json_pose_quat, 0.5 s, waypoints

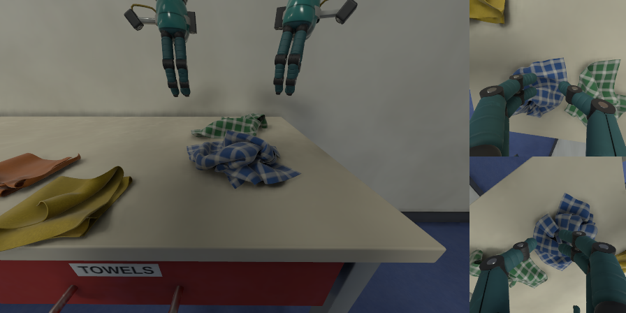R 556 -112 964, -4 8 -100, -88 46 7, 31, tips 0 -25 146, 12 24 146, -12 24 147. L 576 118 960, -2 0 -100, 99 15 -2, 31, tips 0 25 146, 12 -24 147, -12 -24 147. Base. Head 0 26. Camera 192 0 975, 90 0 -44, 0 -100 0
{"right": {"position": [0.556, -0.112, 0.964], "rotation": [0.002, -0.516, 0.856, 0.043], "gripper": 0.031, "thumb": [0.000, -0.025, 0.146], "index": [0.012, 0.024, 0.146], "middle": [-0.012, 0.024, 0.147]}, "left": {"position": [0.576, 0.118, 0.960], "rotation": [0.007, -0.654, -0.757, 0.006], "gripper": 0.031, "thumb": [0.000, 0.025, 0.146], "index": [0.012, -0.024, 0.147], "middle": [-0.012, -0.024, 0.147]}, "base": [0.000, 0.000, 0.000], "head": [0.000, 0.451]}

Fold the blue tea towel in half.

{"right": {"position": [0.554, -0.106, 0.918], "rotation": [-0.001, -0.260, 0.962, 0.086], "gripper": 0.032}, "left": {"position": [0.595, 0.115, 0.912], "rotation": [0.011, -0.585, -0.811, 0.010], "middle": [-0.012, -0.024, 0.146]}}
